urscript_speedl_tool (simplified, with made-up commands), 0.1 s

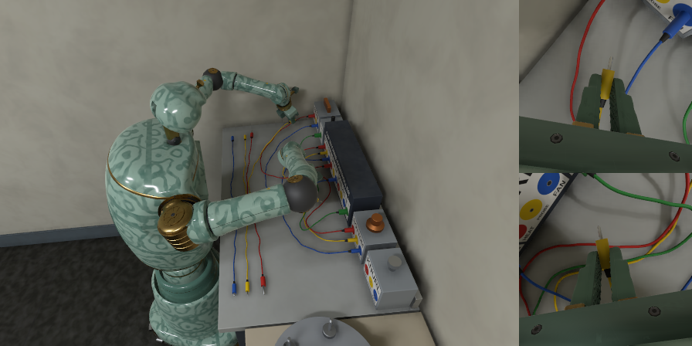R 133 907 824, 36 93 -7, -51 13 -85, 11. L 93 906 1324, 27 90 34, 55 14 -82, 11. Base. Camera 989, -5 68 73, 100 7 0

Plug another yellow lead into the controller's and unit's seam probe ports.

right: speedl(in_tool([-0.045, -0.251, 0.017, 0.50, -0.11, -0.90]), a=5)
right: rq_move(255)
left: speedl(in_tool([0.112, -0.005, 0.045, -0.27, 0.10, 0.81]), a=5)
left: rq_move(255)
set_base([0.000, 0.000, 0.00])
